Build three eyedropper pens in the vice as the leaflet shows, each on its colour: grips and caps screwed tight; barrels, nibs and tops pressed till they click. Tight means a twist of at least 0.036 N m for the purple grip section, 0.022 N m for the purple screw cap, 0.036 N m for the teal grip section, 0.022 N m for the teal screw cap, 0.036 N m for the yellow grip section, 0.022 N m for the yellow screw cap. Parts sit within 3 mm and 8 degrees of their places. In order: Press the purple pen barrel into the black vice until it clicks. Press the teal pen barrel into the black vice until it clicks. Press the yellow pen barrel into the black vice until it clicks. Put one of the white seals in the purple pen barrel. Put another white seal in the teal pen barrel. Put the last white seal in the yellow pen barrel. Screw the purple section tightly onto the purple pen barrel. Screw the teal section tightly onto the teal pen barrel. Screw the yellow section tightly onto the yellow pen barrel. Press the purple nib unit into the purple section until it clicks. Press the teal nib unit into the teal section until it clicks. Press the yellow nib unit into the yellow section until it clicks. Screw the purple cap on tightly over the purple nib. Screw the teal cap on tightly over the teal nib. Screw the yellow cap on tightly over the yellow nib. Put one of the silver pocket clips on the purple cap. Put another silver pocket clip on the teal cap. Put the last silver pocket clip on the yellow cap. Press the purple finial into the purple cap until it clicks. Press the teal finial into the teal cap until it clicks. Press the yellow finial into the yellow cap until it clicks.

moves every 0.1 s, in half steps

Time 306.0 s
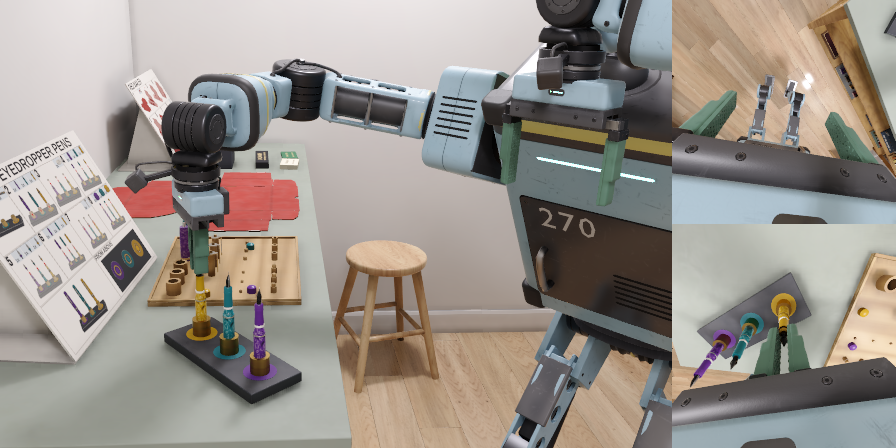C519 R451601488498600501455498589010e485541558 L566554441500600501429500571110e623513390

R500508500
R500518500
R500522500
R502524502
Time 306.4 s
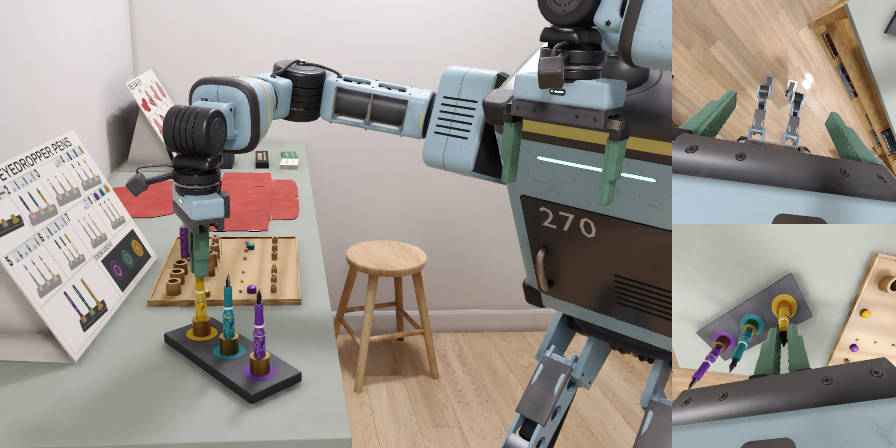C519 R451603488498600501455499589010e485542557 L566554441500600501429500571110e623513390

R500524502
R498522502500500498500
R499514504
R499504504
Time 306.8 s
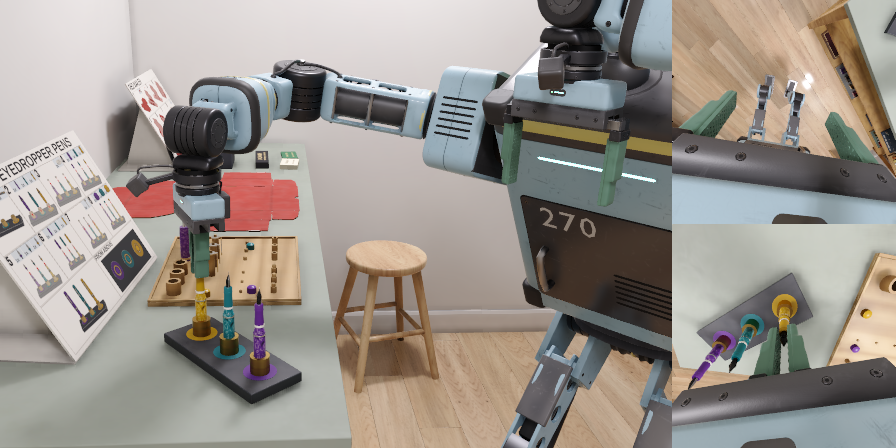C519 R451603488498600500455499589010e485542558 L566554441500600501429500571110e623513390

R500500502
R500496502500500498500
hold
R500496500
